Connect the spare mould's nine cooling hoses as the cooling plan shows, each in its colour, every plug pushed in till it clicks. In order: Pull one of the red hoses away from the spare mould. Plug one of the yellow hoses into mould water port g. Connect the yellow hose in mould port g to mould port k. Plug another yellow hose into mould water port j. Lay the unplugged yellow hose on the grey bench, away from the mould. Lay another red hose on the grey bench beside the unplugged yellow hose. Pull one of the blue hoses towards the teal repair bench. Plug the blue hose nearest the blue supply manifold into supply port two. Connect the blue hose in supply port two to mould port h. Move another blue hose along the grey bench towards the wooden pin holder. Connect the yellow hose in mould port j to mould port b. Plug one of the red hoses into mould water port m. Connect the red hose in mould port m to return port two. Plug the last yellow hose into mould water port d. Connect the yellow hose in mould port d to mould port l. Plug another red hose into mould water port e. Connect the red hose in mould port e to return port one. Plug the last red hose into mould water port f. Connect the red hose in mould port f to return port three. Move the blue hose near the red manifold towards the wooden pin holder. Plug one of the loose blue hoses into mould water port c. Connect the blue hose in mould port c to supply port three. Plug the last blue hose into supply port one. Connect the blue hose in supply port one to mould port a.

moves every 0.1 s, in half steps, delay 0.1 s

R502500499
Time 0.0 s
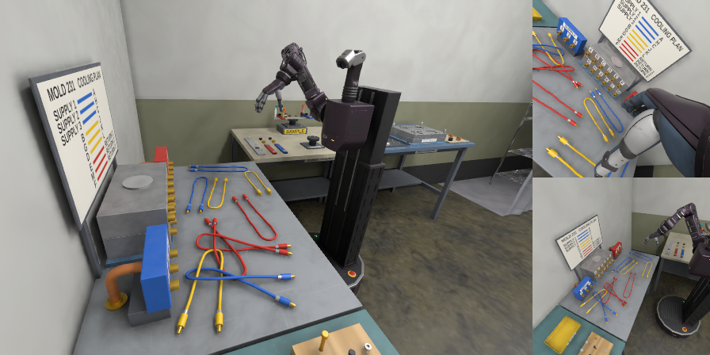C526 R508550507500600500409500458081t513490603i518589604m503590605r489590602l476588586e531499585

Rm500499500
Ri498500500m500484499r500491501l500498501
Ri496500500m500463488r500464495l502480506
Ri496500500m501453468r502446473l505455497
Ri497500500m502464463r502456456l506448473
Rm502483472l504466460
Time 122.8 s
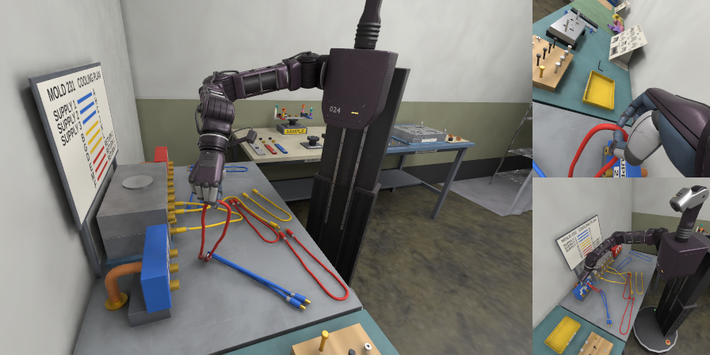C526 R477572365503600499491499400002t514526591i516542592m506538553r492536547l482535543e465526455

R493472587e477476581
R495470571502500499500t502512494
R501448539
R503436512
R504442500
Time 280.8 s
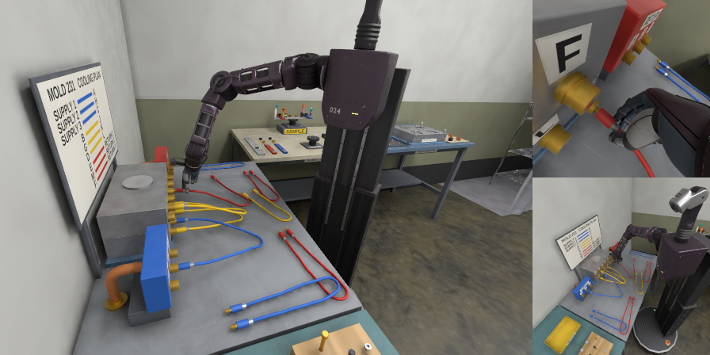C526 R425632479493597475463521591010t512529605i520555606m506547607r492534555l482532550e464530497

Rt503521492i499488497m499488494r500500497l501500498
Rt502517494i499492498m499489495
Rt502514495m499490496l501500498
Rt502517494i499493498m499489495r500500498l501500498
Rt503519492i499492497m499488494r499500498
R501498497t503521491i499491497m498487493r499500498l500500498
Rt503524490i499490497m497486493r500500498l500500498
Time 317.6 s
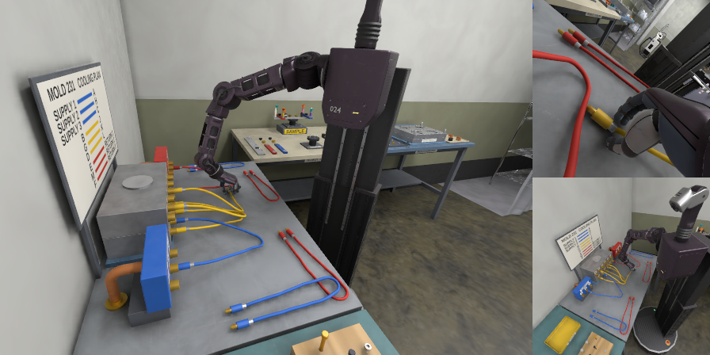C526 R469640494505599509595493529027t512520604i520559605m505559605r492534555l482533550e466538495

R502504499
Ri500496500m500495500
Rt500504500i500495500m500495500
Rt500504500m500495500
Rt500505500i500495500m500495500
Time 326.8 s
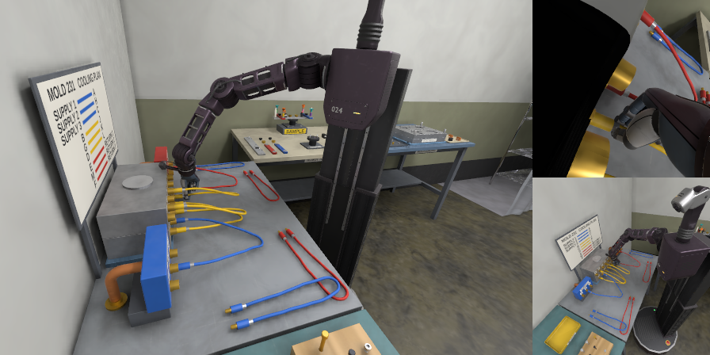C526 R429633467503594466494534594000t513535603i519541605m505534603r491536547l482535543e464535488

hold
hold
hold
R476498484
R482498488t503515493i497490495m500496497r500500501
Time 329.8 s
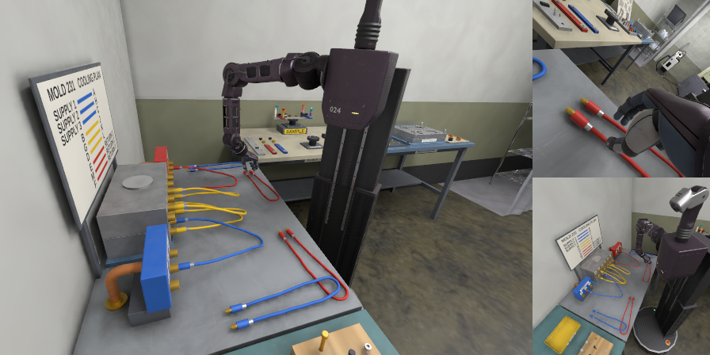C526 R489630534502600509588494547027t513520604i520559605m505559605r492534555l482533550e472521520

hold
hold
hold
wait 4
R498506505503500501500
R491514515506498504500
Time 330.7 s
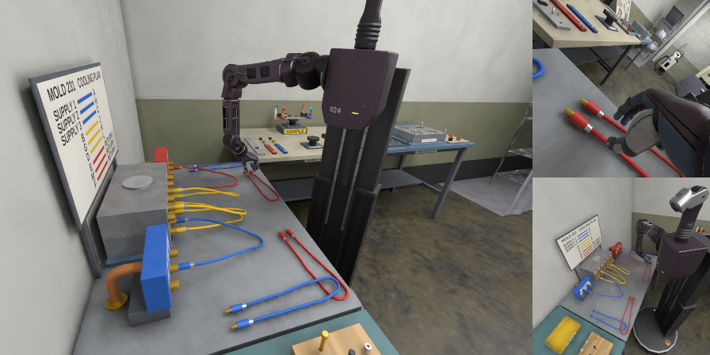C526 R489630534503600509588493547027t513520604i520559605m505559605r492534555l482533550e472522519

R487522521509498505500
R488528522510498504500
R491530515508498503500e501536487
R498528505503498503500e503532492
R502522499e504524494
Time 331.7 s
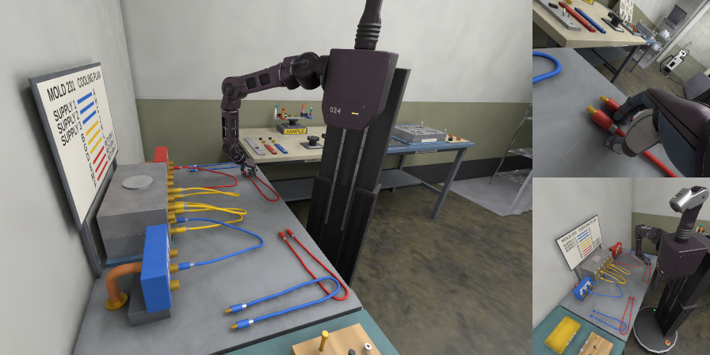C526 R486640539499599516587493548026t513520604i520559605m505559605r492534555l482533550e472533515

hold
R502504499
R502506499t500504500i500495500m500496500
hold
Ri500494500m500496500
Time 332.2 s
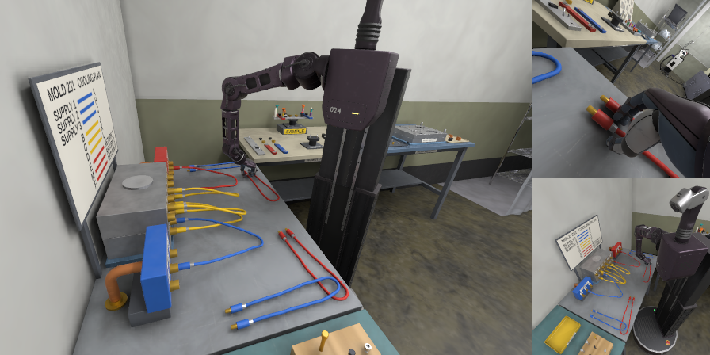C526 R486640539499599516587494548024t513521604i520557606m505558605r492534555l482533550e472533515

Rt500504500i499494500m500496500
Rt500505500i500494500m500496500
Ri500494500m500496500
Rt500506500i500494500m500496501
Rt500507500i500494500m500496501
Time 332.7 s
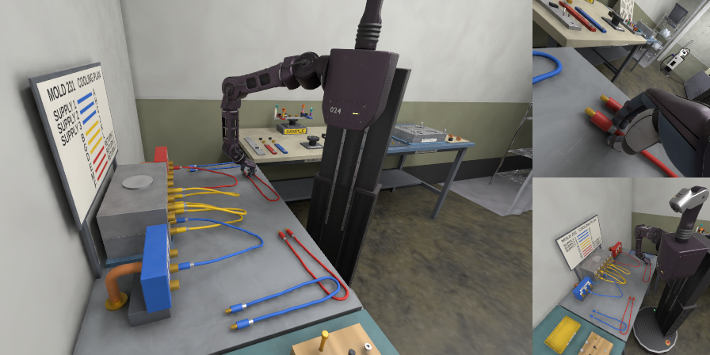C526 R485640539498599515587494548015t512522605i520548606m505551605r492534555l482533550e472533515

Ri500494499m500495500
Rt500509499i500497499m500494499
Rt500505499m500494499
Rt501510498i499497499m500499499
Rt502519494i497492497m500496497r500500498l500500499
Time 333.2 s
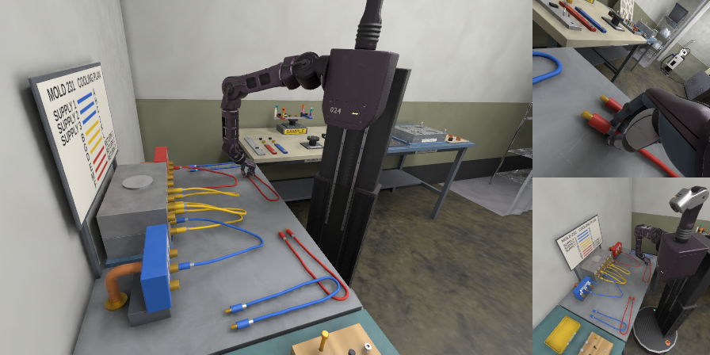C526 R485640539498599515587494548009t512523606i521544606m505544605r492534555l482533550e472532515

Rt503528490i496488495m499493495l500500498
Rt503529488i496486494m499491495r500500497
R504502498l501500498
R504496498r500500498l501500498
R504476498500500500500r500500498
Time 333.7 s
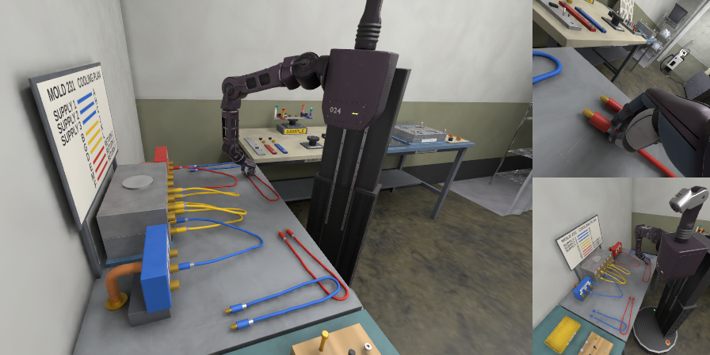C526 R486640539499599515587494548005t512527605i521544606m504544604r492534552l482533548e472533515

R504450498499500503500t503523491i496488495m501493497r500500498l500500498
R504424498498500505500t502516495i497492497m501496499r500500498l500500498
R500406494495498509500r500500498
R484412478492486508500t502518494i496490496m500495497r500500498l500500498
R467426457491474504500t502521493i496489496m500494497r499501498
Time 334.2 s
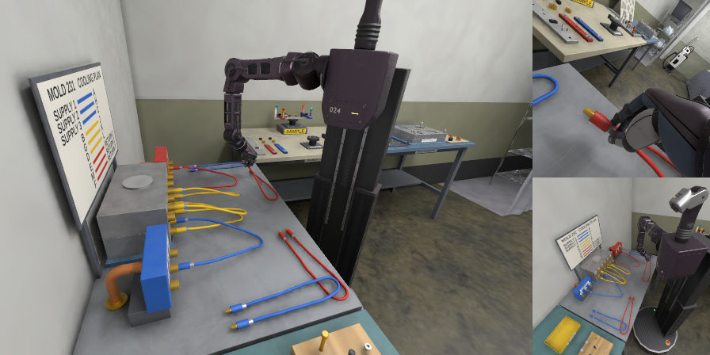C526 R485623539494599512587499550006t512526605i521544606m505544605r492533549l482533545e474517523

R450456438489464500500t503523492i496488495m499493496l500501499
R438478424490456498500t503525490i496486494m499492495l500501499
R434492419491454495500t503527489i496485494m499490495r500501499
R433494417491452493500l500501499
R436496418491452495500r500501499
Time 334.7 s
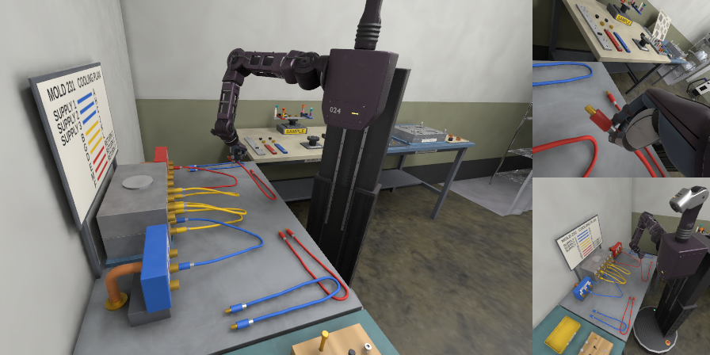C526 R470614521493600501563504577004t512527605i523543606m505545605r492535547l482534543e476510526

R441496416492452497500t503528488m499488494r500501500
R444496413494450496500t503525490i493489495m499490495
R446496412494450496500t502523492i494490496m499491496r500501500
R449498409495450498500t502521493i495490496m500492496
R455498408497452499500t502516496i498491497m500495498
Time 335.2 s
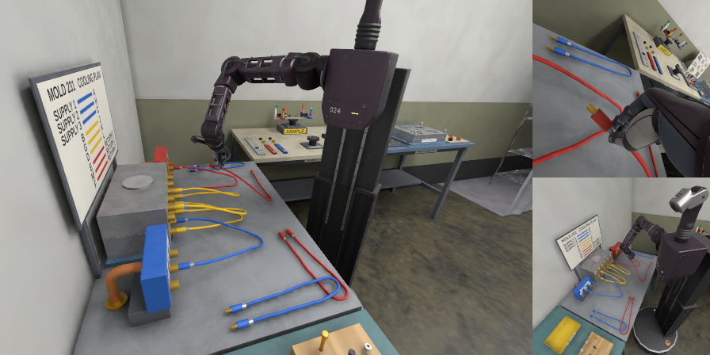C526 R455613499500600492523508597005t512527605i520543606m505544605r492536547l482535543e471517519

R458498405497450499500t502518494i497490496m500493496e478528448
R462498403497450499500t502521493i497489496m499492496e478522442
R463498405496450502500t502523491i496488495m499491495e478516438
R462500410496452502500t502526490i494487494m499490494e479510435
R464502424498462501500t503528489i493486494m498488494e484504440
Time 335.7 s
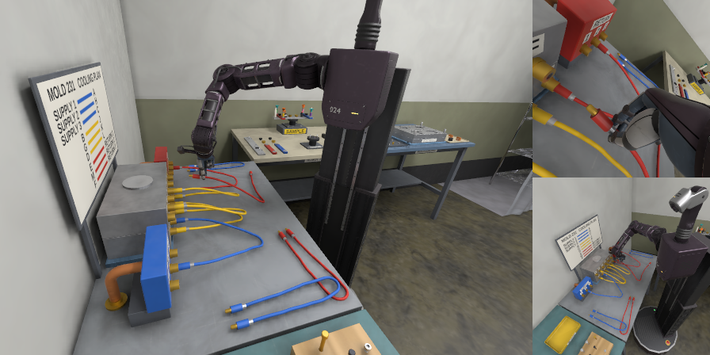C526 R443613474505599491477510597005t513527605i522543606m506545605r492536547l482535543e465524505

R465502443498474501500t503529488i495484493e487500447
R471502467t502527489i497484493m497489494e490498461
R479500485498496501500t501525491i494487495m497490495e494500476
R490500496t501523492m497491496e497502488
Rt500517495i499489496m497494497
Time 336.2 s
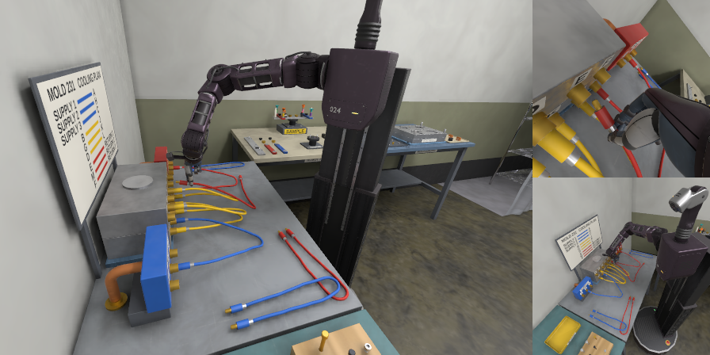C526 R435614463506599491462511592005t513527605i518545606m508544606r492536547l482535543e462524493

hold
hold
hold
R502498499
hold
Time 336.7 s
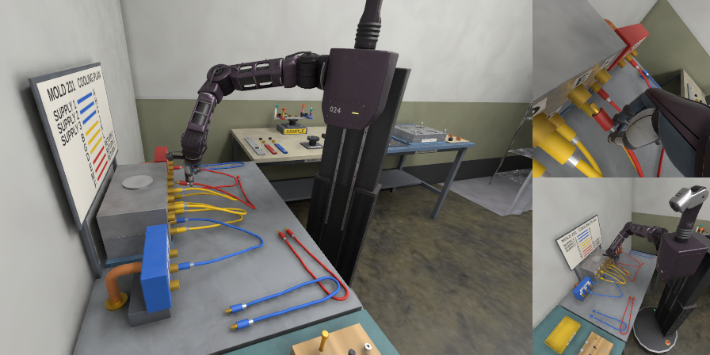C526 R435614463506599490462511592005t513527606i522544606m505544606r492536547l482535543e462524492

R503498501
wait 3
R502502499
R500506500
R498508501
R498508501
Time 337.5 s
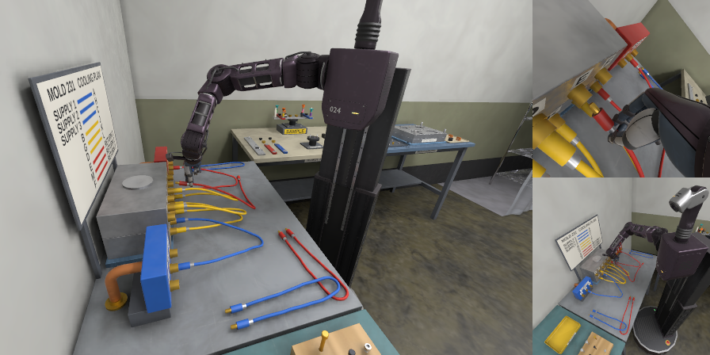C526 R435615463506599490462511592005t513527606i522544606m505544606r492536547l482535543e462524492

hold
hold
hold
R500498500
hold
R497498499
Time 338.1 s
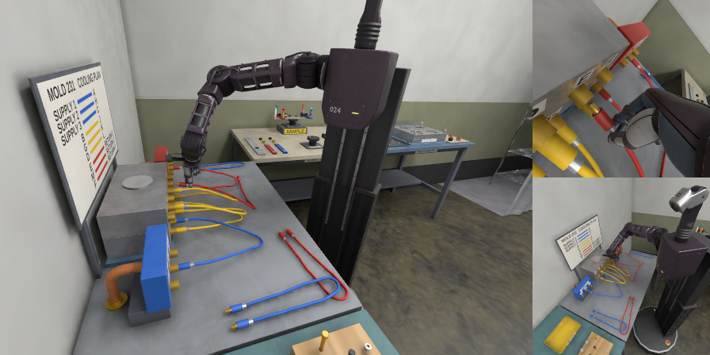C526 R434616463506599490462511592005t513527606i522544606m505544606r492536547l482535543e462525492

R495498498
R492498497
R491498495
hold
Rt501519494i496490496m499493496
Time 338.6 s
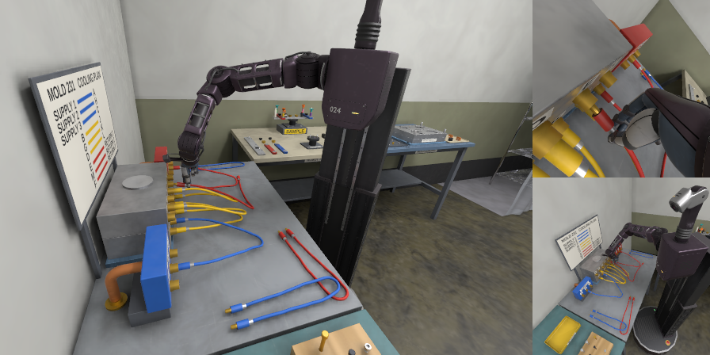C526 R433616463506599491462511592005t513527606i522544606m505544606r492536547l482535543e462525491

Rt502521493i496489496m499492496
Rt502523492i495488495m499491495
R498496496503500497500t503527490i494486494m500489494
R493486494510498478500t503529488i494485493m500488493
R488476492515498463500t503530487e492492449
R483480485509498470500m497487493e494488448
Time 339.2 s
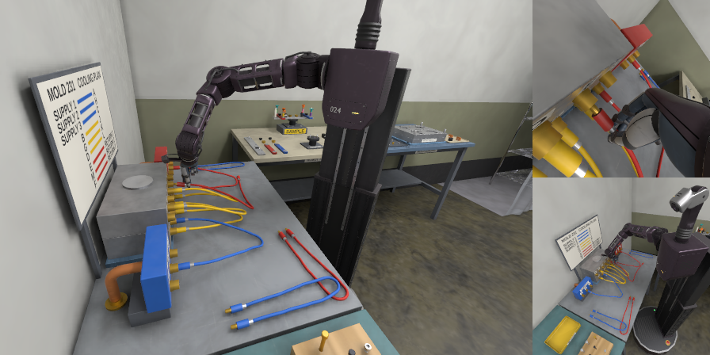C526 R433615463513599494462510592004t513527606i524542606m507544606r492536547l482535543e462525489

R480488484e497494467
R480496489e500500478
R476496488
R470498486
R472500484
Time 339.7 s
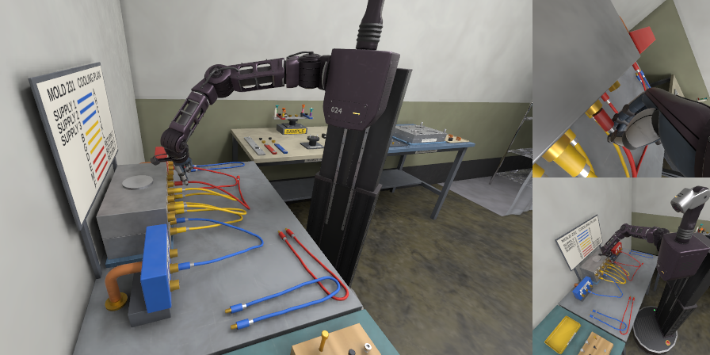C526 R430612462527596499463512592005t513526606i522543606m507543606r492536547l482535543e461524480

R474498485
R476498484
hold
hold
R485498489498500501500t503529489i495488495m497491494l500500501
R492498492t502516494i499498498m498500497r500498502l501499503
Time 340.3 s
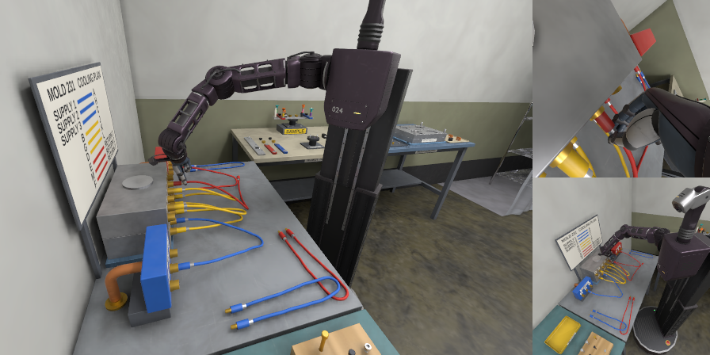C526 R429612462527596499463511592005t512526606i521542606m507543606r492536547l482535543e461525479

R501498497500500500500t501500498i501511500m499511499r500499504l501498506
R510498504t503494499i503514500m499515500r500499505l500499504
R509496505t504492500i501517500m499514501r500499504
R506494504t503493500i500509499m500508501r500500502l500500501
R501484502t501497500i500502499m500502500r500500502l500500501
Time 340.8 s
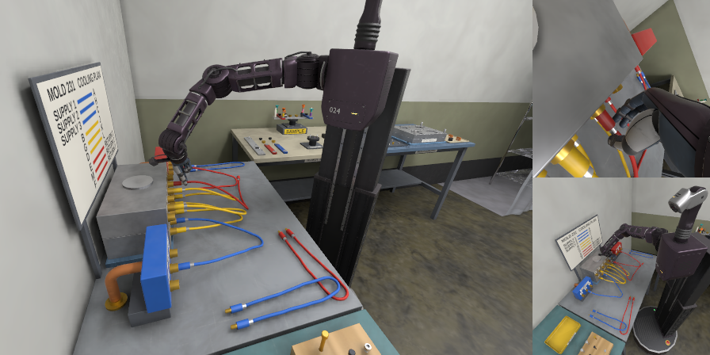C526 R430612462527596499462511592022t512522604i520557606m505557605r492534552l482534548e461524481

R500474504500504500500t499500500r500500502
R514470524497522503500t499501500l500500501e498472531
R537474552497544508500r500500502
R560486577498566512500r500500501
R577496591501578513500l501500501
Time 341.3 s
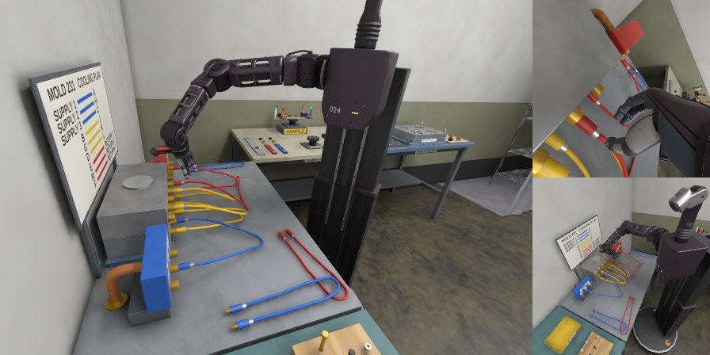C526 R433607467524597494477512597027t513520604i520559605m505559605r492534555l482533549e461519489

R586500596504584514500
R585500595507584512500
R584498593509584511500
R585500590511584511500l500499500
R583502591514582507500
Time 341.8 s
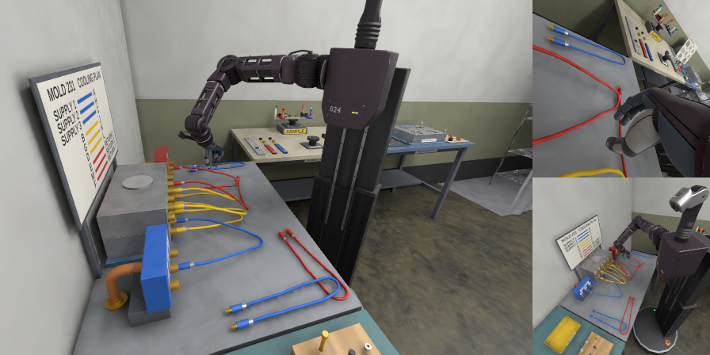C526 R453607491503599487548510587027t513520604i520559605m505559605r492534555l482533550e469516515

R580504588515580505500
R572522578514574503500
R560546566513562499500
R539566547510544498500
R525576529507528497500
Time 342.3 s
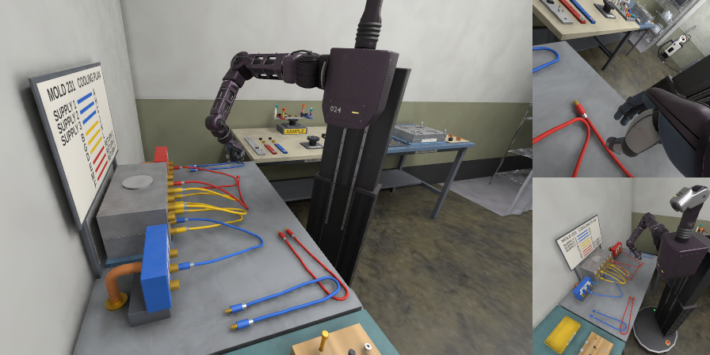C526 R472612513494600501592505538027t513520604i520559605m505559605r492534555l482532550e478513529

R515568515505516496500e464534444
R510552509503510497500e477534455
R507528506e493524479
hold
hold
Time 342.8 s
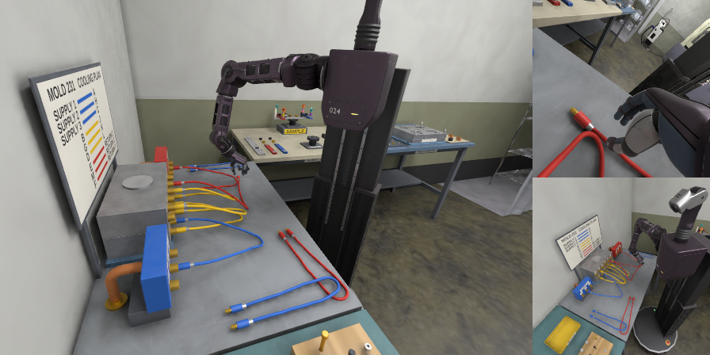C526 R476628519497600506597502523027t513520604i520559605m505559605r492534555l482532550e471520518

hold
hold
hold
R503498497
hold
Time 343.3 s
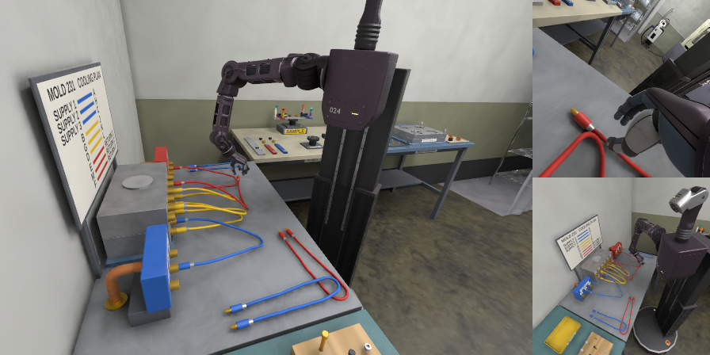C526 R476628519497600506597502523027t513520604i520559605m505559605r492534555l482532550e471520519

hold
hold
R499506507500504500500i500499500m500499500
R497514519500506500500
R496522532503508501500
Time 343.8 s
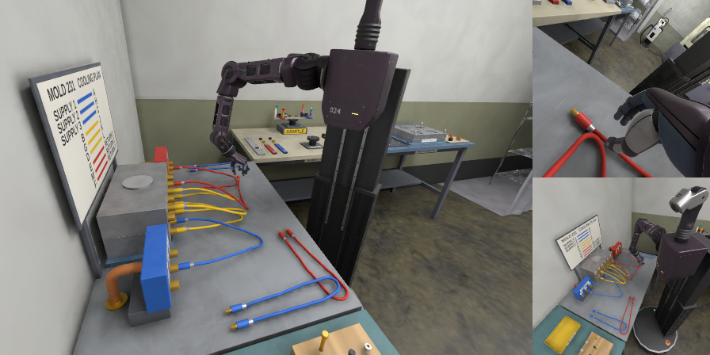C526 R476628520497600506598502521026t513520604i520558605m505559605r492534555l482532550e471521518

R495526539503510501500
R495528539503510501500e503532492
R497530534503510501500
R500528520
R499526503500502500500
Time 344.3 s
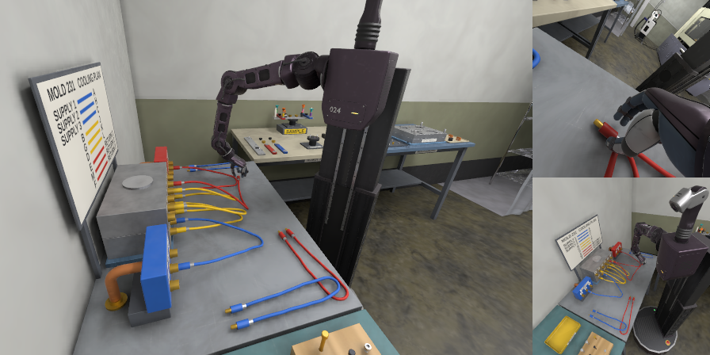C526 R475636530497600508599502513026t513520604i520558605m505558605r492534555l482532550e471528516

R501520497
R503514497i500501500m500501500
R503506486
R500498474
R501498467
